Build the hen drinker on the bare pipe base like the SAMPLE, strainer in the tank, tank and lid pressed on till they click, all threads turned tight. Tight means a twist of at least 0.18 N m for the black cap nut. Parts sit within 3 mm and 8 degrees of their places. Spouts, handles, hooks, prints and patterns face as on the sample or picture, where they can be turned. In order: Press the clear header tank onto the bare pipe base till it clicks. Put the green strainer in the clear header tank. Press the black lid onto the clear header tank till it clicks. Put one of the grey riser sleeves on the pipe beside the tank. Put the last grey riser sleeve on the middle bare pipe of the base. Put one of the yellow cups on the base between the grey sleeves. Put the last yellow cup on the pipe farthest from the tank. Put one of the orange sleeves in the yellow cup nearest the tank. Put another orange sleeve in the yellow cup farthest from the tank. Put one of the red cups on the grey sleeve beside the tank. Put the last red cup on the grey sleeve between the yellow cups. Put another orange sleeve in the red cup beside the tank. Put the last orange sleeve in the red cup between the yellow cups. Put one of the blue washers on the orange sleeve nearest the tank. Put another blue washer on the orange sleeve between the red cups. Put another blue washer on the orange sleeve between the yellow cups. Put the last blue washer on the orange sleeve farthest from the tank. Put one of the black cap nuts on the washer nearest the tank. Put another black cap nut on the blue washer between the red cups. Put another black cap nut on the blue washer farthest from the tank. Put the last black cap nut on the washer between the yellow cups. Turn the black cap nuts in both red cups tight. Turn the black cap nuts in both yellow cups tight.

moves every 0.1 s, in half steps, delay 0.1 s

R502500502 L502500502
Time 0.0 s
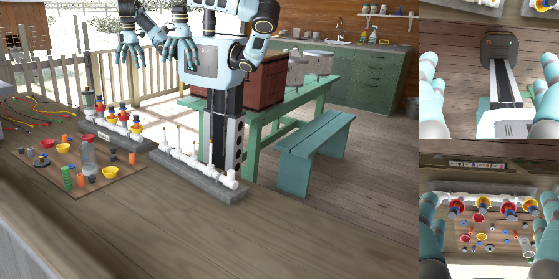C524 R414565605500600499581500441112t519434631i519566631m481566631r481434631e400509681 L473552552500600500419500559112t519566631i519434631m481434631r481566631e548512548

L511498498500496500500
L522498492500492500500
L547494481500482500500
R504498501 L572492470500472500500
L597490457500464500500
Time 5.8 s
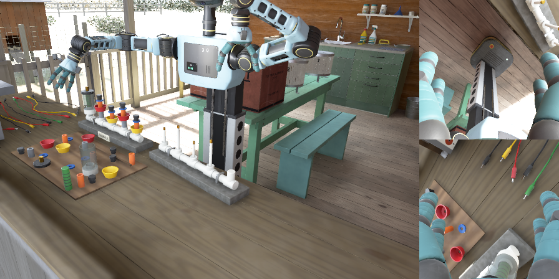C524 R327596613454582466486531594112t519434631i519566631m481566631r481434631e388555700 L525552529500600500400500493112t519566631i519434631m481434631r481566631e588533552

R473484480536452542500e491476474
R478486487530464533500e493480482
R485486493522474523500e495484485
R490490498515484515500
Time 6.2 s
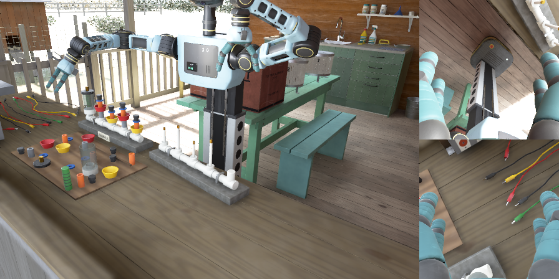C524 R323594610445577468459509591112t519434631i519566631m481566631r481434631e386552697 L525552529500600500400500493112t519566631i519434631m481434631r481566631e588533553

hold
hold
hold
hold
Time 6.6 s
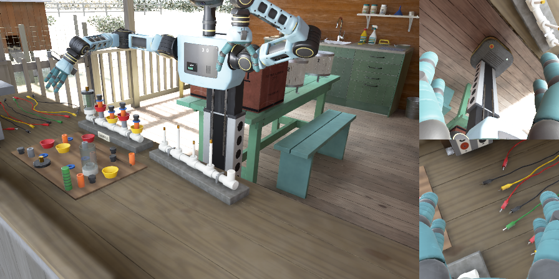C524 R322593610442576469453500588112t519434631i519566631m481566631r481434631e386551696 L525552529500600500400500493112t519566631i519434631m481434631r481566631e588533553

hold
hold
R504498501
hold
R504498503
R504498503
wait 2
B501501502
B506507511
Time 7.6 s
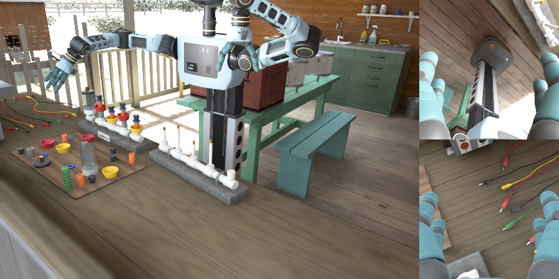C524 R322593610442575469453500588112t519434631i519566631m481566631r481434631e386551697 L525552529500600500400500493112t519566631i519434631m481434631r481566631e588533553

B514518527
B522530545
B529540558
B532545565
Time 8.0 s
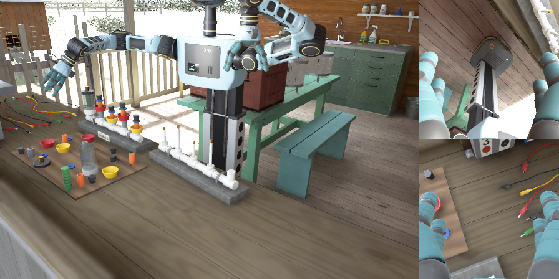C524 R329593583446575463444501583112t519434631i519566631m481566631r481434631e386551668 L538552522500600499401500484112t519566631i519434631m481434631r481566631e604533550

B532545565
B529540559
B524532548
B515521532
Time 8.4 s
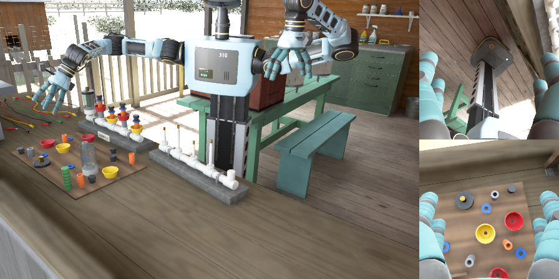C524 R351593533452576456432499573112t519434631i519566631m481566631r481434631e390551635 L568553507500600500405500468112t519566631i519434631m481434631r481566631e622533548

B506509514
hold
hold
hold
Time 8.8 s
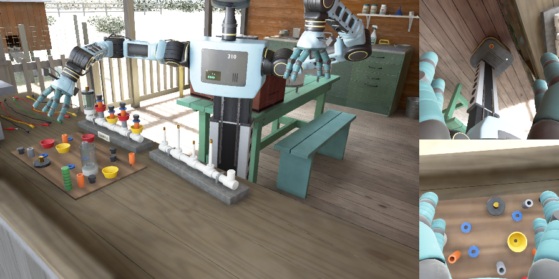C524 R359593520455575453428500569112t519434631i519566631m481566631r481434631e393551623 L577552506500600500407500462112t519566631i519434631m481434631r481566631e630533548

hold
hold
hold
hold
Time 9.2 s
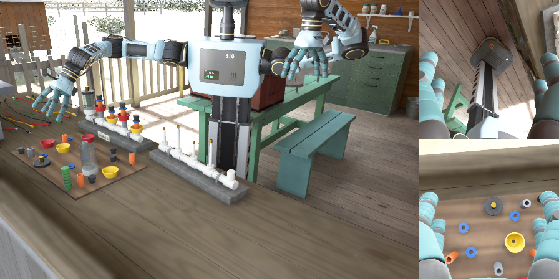C524 R359593519455576453428500569112t519434631i519566631m481566631r481434631e393551622 L577552506500600500407500463112t519566631i519434631m481434631r481566631e630533548

hold
R499498504
hold
hold
